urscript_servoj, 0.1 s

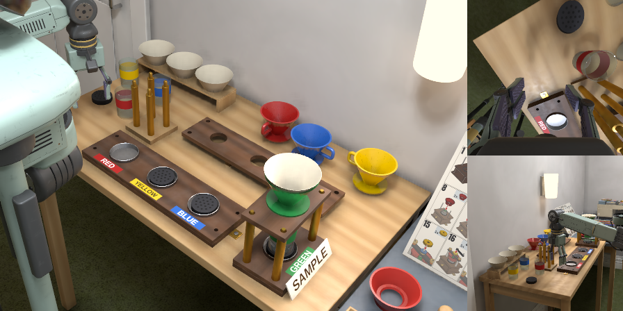R joints -101 100 75 118 74 98 96, 537 271 106, 0 -1 -100, 91 -42 0, 74. Torso joints 602. Base. Camera -180 -765 906, 62 48 -62, 65 -76 6
servoj([-1.7685, 1.7368, 1.3088, 2.0510, 1.2930, 1.7185, 1.6820])
rq_move(98)
set_torso([0.602])
set_base([0.000, 0.000, 0.0000])

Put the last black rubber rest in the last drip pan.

servoj([-1.6941, 1.7408, 1.3461, 1.8745, 1.3417, 1.7288, 1.7900])
set_base([0.000, 0.000, 0.0001])
